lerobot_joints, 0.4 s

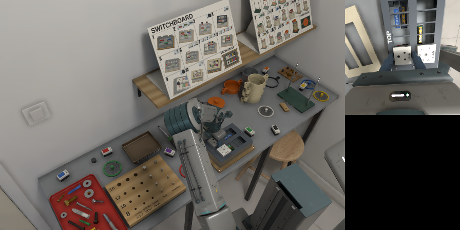R joints 91 54 -39 97 40 35 23, -243 -485 76, -20 -4 -98, -16 99 -1, 52. Torso joints 551. Base. Camera 322 181 1182, -31 -60 -74, -89 45 0
{"j1.pos": 91.3, "j2.pos": 54.5, "j3.pos": -39.4, "j4.pos": 96.8, "j5.pos": 40.0, "j6.pos": 34.8, "j7.pos": 22.7, "grip.pos": 47, "t1.pos": 550.9, "forward.pos": 0.0, "left.pos": 0.0, "turn_left.pos": 0.0}

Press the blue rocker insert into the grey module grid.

{"j1.pos": 90.6, "j2.pos": 53.5, "j3.pos": -40.3, "j4.pos": 96.9, "j5.pos": 39.2, "j6.pos": 36.0, "j7.pos": 23.3, "grip.pos": 47, "t1.pos": 551.2, "forward.pos": -0.1, "left.pos": 0.0, "turn_left.pos": 0.0}
